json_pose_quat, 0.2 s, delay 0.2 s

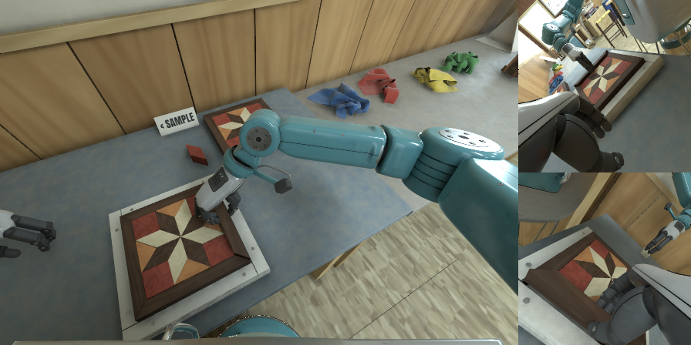R 367 82 64, 0 0 -100, -42 91 0, 19, tips 14 27 124, 21 60 125, 5 61 124. L 283 430 101, 0 0 -100, -34 94 0, 35, tips 15 -22 124, 21 -71 125, 4 -72 125. Base. Camera 142 -1 517, 61 0 -80, 0 -100 0
{"right": {"position": [0.367, 0.082, 0.064], "rotation": [0.000, 0.213, -0.977, 0.000], "gripper": 0.019, "thumb": [0.014, 0.027, 0.124], "index": [0.021, 0.060, 0.125], "middle": [0.005, 0.061, 0.124]}, "left": {"position": [0.283, 0.430, 0.101], "rotation": [0.001, 0.171, -0.985, 0.002], "gripper": 0.035, "thumb": [0.015, -0.022, 0.124], "index": [0.021, -0.071, 0.125], "middle": [0.004, -0.072, 0.125]}, "base": [0.000, 0.000, 0.000]}

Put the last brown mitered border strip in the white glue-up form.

{"right": {"position": [0.366, 0.083, 0.063], "rotation": [0.000, 0.213, -0.977, -0.001], "gripper": 0.022, "thumb": [0.014, 0.026, 0.124], "index": [0.021, 0.062, 0.125], "middle": [0.005, 0.062, 0.124]}}
